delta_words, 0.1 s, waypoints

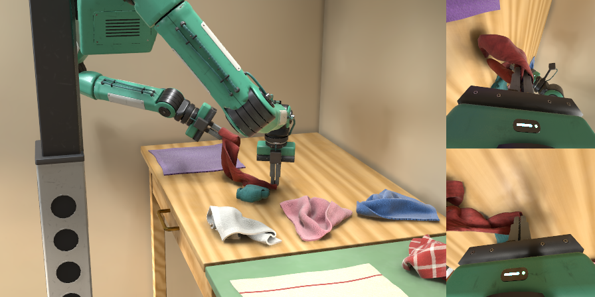R 156 680 1852, 0 99 10, 99 1 -11, 2. L 15 573 1942, 85 52 -7, 53 -85 6, 4. Base. Camera 846, 0 30 95, 100 0 0

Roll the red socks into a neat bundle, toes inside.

R up 35 near 1 tipnear 2 cw 4 tipleft 1 open 1 L right 15 up 11 away 16 cw 1 close 3 B500500500
